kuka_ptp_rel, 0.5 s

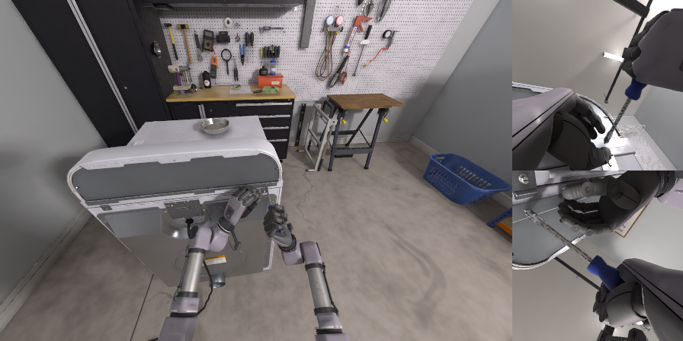R joints 26 -4 69 155 -77 95, 571 -81 967, 17 -27 95, 3 96 27, 0, tips 20 64 107, 22 41 65, 5 41 69, -11 37 63, -27 38 56. L joints 31 -4 71 123 -49 -106, 676 -6 885, 66 -75 -4, -2 3 -100, 20, tips 15 -29 125, 22 -64 126, 5 -64 125, -12 -65 121, -32 -65 109. Torso joints 262. Base. Head 0 40. Camera 243 1 1385, 76 0 -64, 0 -100 0

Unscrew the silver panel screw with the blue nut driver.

R: PTP_REL {A1 0.55, A2 4.60, A3 12.45, A4 -25.37, A5 2.04, A6 10.96}
R: SET_thumb({thumb_x 0.6, thumb_y 0.7, thumb_z -1.3})
R: SET_index({index_x 0.1, index_y 0.5, index_z 3.7})
R: SET_middle({middle_x 0.0, middle_y -6.1, middle_z -4.1})
R: SET_ring({ring_x 0.8, ring_y -2.3, ring_z -9.1})
R: SET_little({little_x 1.7, little_y -7.2, little_z -3.8})
L: PTP_REL {A1 0.00, A2 0.07, A3 0.06, A4 -0.03, A5 0.00, A6 0.09}
L: GRIP(20.1)
L: SET_little({little_x -1.2, little_y -1.9, little_z 0.7})
